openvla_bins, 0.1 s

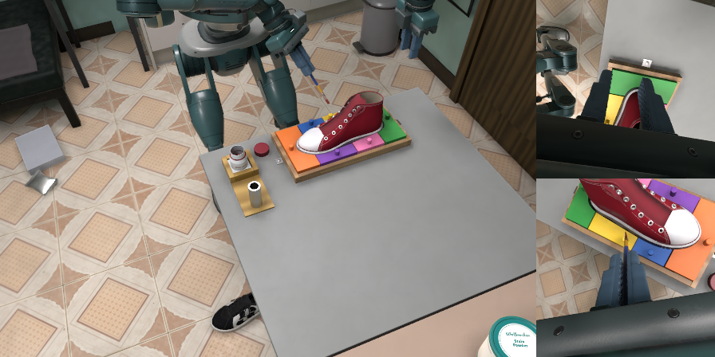R 100 -275 1171, 55 71 43, -51 70 -51, 6. L 357 -328 1180, 6 63 78, 35 72 -60, 30. Base. Camera 1647, -6 -63 -77

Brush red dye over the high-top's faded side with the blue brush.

145 129 139 116 132 117 1 128 128 128 128 128 128 70 128 128 128
